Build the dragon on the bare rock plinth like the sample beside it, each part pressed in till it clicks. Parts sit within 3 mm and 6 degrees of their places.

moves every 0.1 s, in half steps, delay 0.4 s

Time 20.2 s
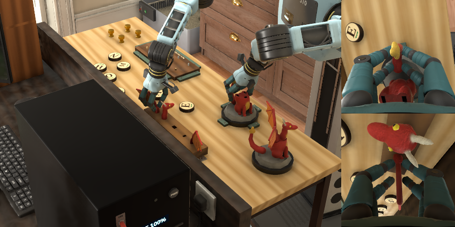C535 R486778662486598511437500422010t519488631i519514631m481515631r481486631e529698718 L557777674464590526590527535008t518511630i519488630m481486631r481514630e574685597

Rm500496500r500504500 L502502501
Rm500495500r500504500 L502510501
Rt500515493i500479490m500480489r500519489 L502516501
Rt500528484i500461474m500463472r500536472 L502522501
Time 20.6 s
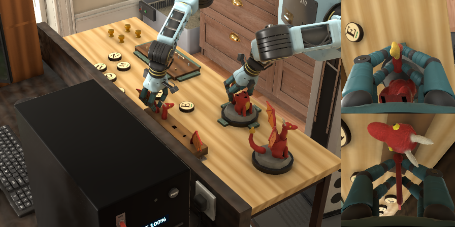C535 R486778662486598511437500422011t519487631i519514631m481511631r481490631e529698718 L557777674464590526590527535008t518511630i519488630m481486631r481514630e574685597

Rt500535474i500454457m500454452r500545453 L502524499
Rt500532476i500456459m500455454 L502524499t500467476i500546457
R502496501i500456459m500456454r500543455 L502524499501498498500
R502490501t500531477
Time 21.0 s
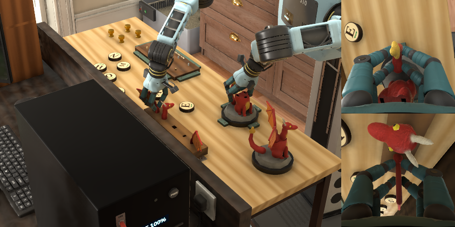C535 R486778662486598511437500422005t519490630i519511630m481508631r481493630e529698718 L557778674463589526590527535008t519511630i519488630m481486631r481514630e574686597

R502480501 L501518498
R502470501 L501506498
R500466500 L501500498
R500462500 L501496498
